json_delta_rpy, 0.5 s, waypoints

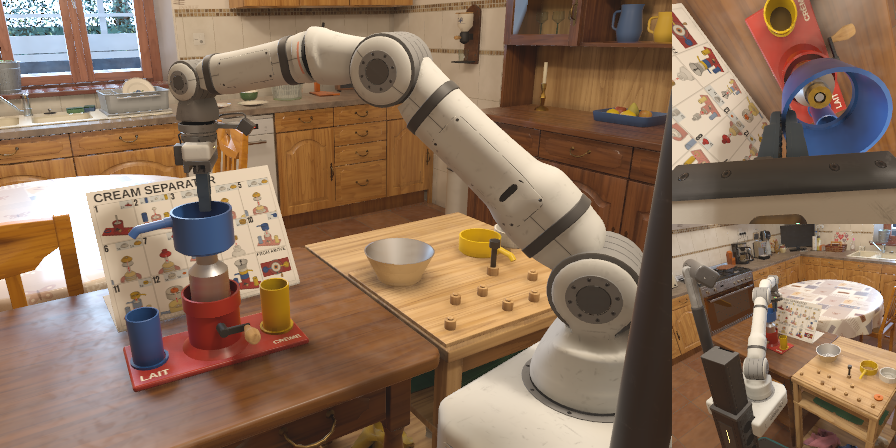R 676 269 278, 0 2 -100, -84 54 1, 4. Base. Camera -256 676 582, 75 -57 -33, -61 -79 -3

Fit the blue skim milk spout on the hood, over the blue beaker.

{"arm": {"position": {"x": 0.6, "y": -0.6, "z": -68.0}, "rotation": {"roll": 0.2, "pitch": 0.1, "yaw": 0.0}, "grip": 0.00}}
